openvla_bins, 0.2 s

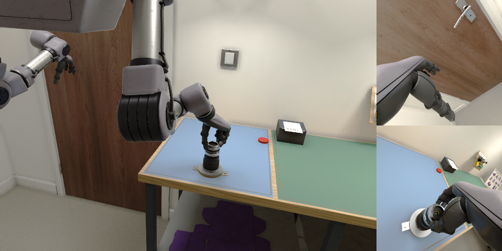R 89 67 929, -6 91 40, 82 -19 54, 44, tips 15 17 125, 23 75 126, 5 75 125, -12 42 56, -28 40 50. L -564 -225 1175, -29 75 59, -23 54 -81, 96, tips 15 12 123, 26 -105 124, 5 -106 125, -16 -106 122, -40 -102 103. Base. Camera 544, 5 -91 -40

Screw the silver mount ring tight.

129 128 127 124 207 162 76 128 128 128 128 128 128 128 128 128 128 128 128 128 128 128 128 128 128 128 128 128 255 128 128 128 128 128 128 128 128 128 128 128 128 128 128 128 128 128 128
